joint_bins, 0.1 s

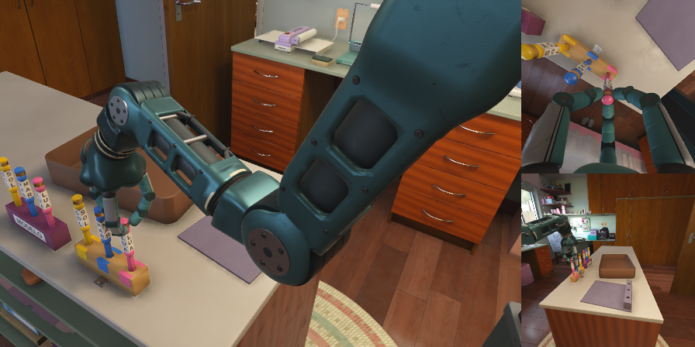R joints 25 14 94 11 -69 165, 494 -171 166, 0 0 -100, -99 17 0, 17, tips 0 -18 152, 14 8 152, -14 8 152. Torso joints 833. Base. Camera 158 244 614, 20 -80 -56, -96 -28 6

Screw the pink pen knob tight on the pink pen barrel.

134 133 120 154 114 84 35 128 127 129 128 128 128 128 128 128 128 128 128 128
